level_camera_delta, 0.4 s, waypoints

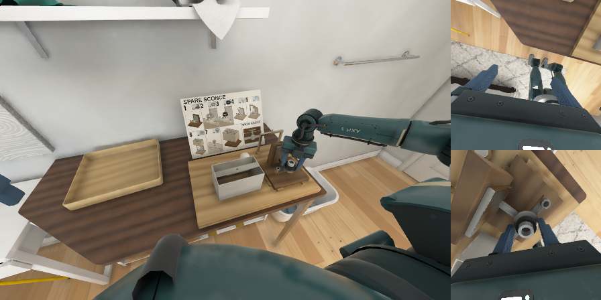R 268 464 415, 0 100 0, 93 0 -36, 50. L -365 194 95, 0 100 0, 95 0 31, 110. Base. Camera 572, 0 68 73, 100 0 0

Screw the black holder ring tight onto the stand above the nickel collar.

R500500500500500500484 B500500500
